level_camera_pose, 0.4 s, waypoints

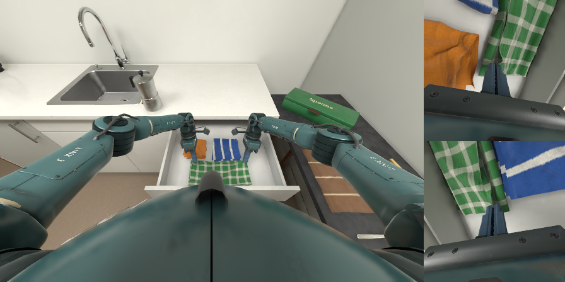R 168 611 367, -15 90 -42, 1 42 91, 2. L -84 609 366, 16 89 -43, 0 -43 -90, 2. Base. Head 0 52. Camera 1415, 0 78 62, 100 0 0
R542653342485590458501542591002 L479652342516589457500457410002 B500500500 E500500

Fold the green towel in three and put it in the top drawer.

R542653342485590458501543590024 L479652342516589457500457410024
